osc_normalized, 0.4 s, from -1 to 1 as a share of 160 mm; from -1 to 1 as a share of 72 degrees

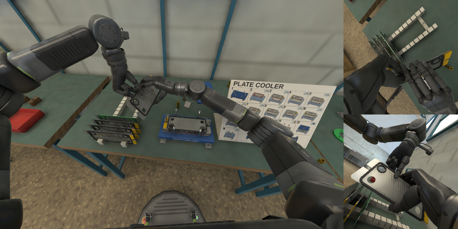R 512 91 208, 12 80 -59, 13 58 80, 82, tips 21 -4 124, 24 103 125, 3 83 126, -14 86 123, -28 95 107. L 482 112 238, -11 -63 -77, -13 -76 64, 0, tips 15 -39 125, 24 -53 126, 6 -55 125, -10 -43 56, -22 -42 51. Base. Head -3 46. Camera 91 -3 538, 67 -3 -75, -5 -100 0

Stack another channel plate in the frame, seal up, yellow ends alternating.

[0.000, 0.000, 0.000, 0.000, 0.000, 0.000, -0.38, 0.000, 0.000, 0.000, 0.000, 0.000, 0.000, 0.000, 0.000, 0.000, 0.000, 0.000, 0.000, 0.000, 0.000, 0.000, 0.000, 0.000, 0.000, 0.000, 0.000, 0.000, 0.89, -0.007, 0.063, 0.014, 0.008, -0.044, 0.013, 0.000, -0.037, 0.010, 0.000, 0.000, 0.000, 0.000, 0.000, 0.000, 0.000, 0.000, 0.000, 0.000, 0.000]
